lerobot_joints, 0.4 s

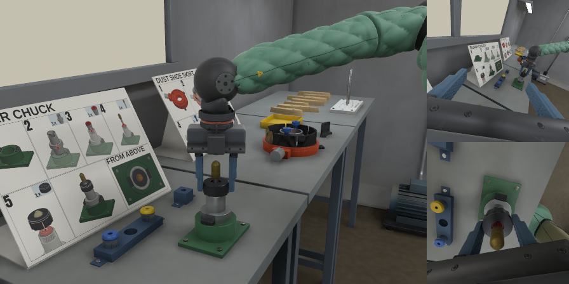R joints -22 120 32 131 -64 76 112, 545 -333 119, 0 1 -100, -87 -50 0, 51. L joints 58 74 -24 131 -60 41 -9, 579 240 354, 42 -90 -14, -91 -42 3, 110. Torso joints 480. Base. Camera 169 311 429, 49 -82 -28, -86 -51 0
{"right_j1.pos": -21.9, "right_j2.pos": 120.4, "right_j3.pos": 31.9, "right_j4.pos": 130.7, "right_j5.pos": -64.2, "right_j6.pos": 76.3, "right_j7.pos": 112.0, "right_grip.pos": 47, "left_j1.pos": 58.2, "left_j2.pos": 73.7, "left_j3.pos": -23.8, "left_j4.pos": 130.7, "left_j5.pos": -59.8, "left_j6.pos": 40.6, "left_j7.pos": -8.7, "left_grip.pos": 100, "t1.pos": 479.8, "forward.pos": 0.0, "left.pos": 0.0, "turn_left.pos": 0.0}

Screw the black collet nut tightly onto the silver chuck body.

{"right_j1.pos": -20.5, "right_j2.pos": 121.6, "right_j3.pos": 29.8, "right_j4.pos": 130.6, "right_j5.pos": -63.4, "right_j6.pos": 75.1, "right_j7.pos": 129.2, "right_grip.pos": 37, "left_j1.pos": 58.2, "left_j2.pos": 73.7, "left_j3.pos": -23.7, "left_j4.pos": 130.8, "left_j5.pos": -59.8, "left_j6.pos": 40.6, "left_j7.pos": -8.7, "left_grip.pos": 100, "t1.pos": 479.9, "forward.pos": 0.2, "left.pos": 0.0, "turn_left.pos": 0.0}
